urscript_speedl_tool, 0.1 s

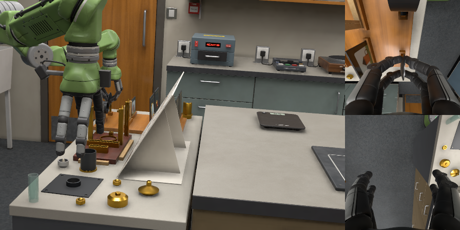R -160 283 887, 0 100 0, 10 0 100, 126, tips 18 -74 147, 18 74 147, -18 74 147, -18 -74 147. L -238 454 1987, 2 99 16, -99 0 12, 0, tips 18 8 144, 18 -7 144, -18 -8 144, -18 8 144. Base. Camera 543, 1 25 97, 100 -6 0

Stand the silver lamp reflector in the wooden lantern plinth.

speedl(in_tool([0.000, 0.000, 0.000, 0.00, 0.00, 0.00]), a=5) # right
rq_move(0) # right
set_thumb([0.000, 0.000, 0.000]) # right
set_index([0.000, 0.000, 0.000]) # right
set_middle([0.000, 0.000, 0.000]) # right
set_ring([0.000, 0.000, 0.000]) # right
speedl(in_tool([-0.001, -0.002, -0.079, 0.00, 0.00, 0.00]), a=5) # left
rq_move(255) # left
set_thumb([0.000, 0.000, 0.000]) # left
set_index([0.000, 0.000, 0.000]) # left
set_middle([0.000, 0.000, 0.000]) # left
set_ring([0.000, 0.000, 0.000]) # left
set_base([0.000, 0.000, 0.00])
